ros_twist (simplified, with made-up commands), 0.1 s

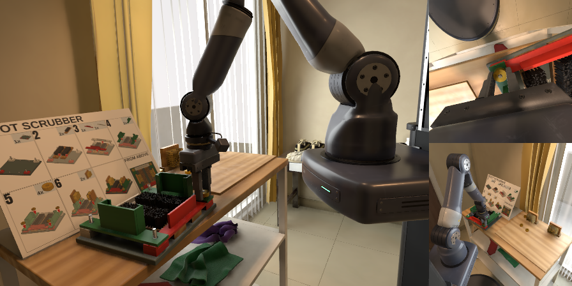R 429 -62 52, 0 0 -100, 57 82 0, 26. Base. Camera 416 587 314, -4 -98 -20, -100 5 -6

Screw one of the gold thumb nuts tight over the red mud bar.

twist: {linear: {x: 0.007, y: -0.004, z: 0.000}, angular: {x: -0.02, y: 0.03, z: -2.08}}
gripper: {position: 0.000}
cmd_vel: {linear: {x: 0.000, y: 0.000}, angular: {z: 0.00}}
